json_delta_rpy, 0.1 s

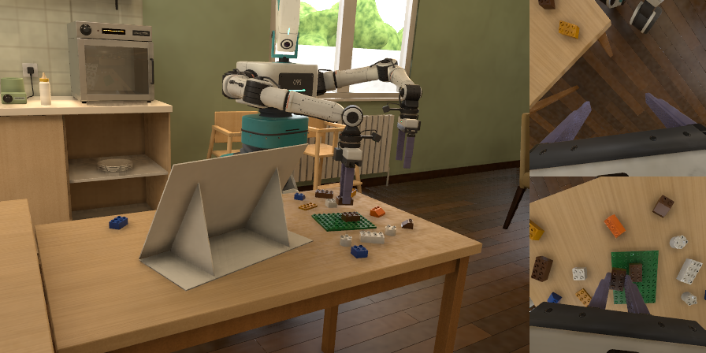R 579 -225 63, 0 1 -100, 77 -64 -1, 30. L 529 209 118, 0 0 -100, -66 75 0, 128. Base. Camera 1369 -1368 482, -69 68 -26, 70 72 4

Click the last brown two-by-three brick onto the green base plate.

{"right": {"position": {"x": 5.1, "y": -16.0, "z": -0.1}, "rotation": {"roll": -0.2, "pitch": -0.4, "yaw": 2.3}, "grip": 0.00}}
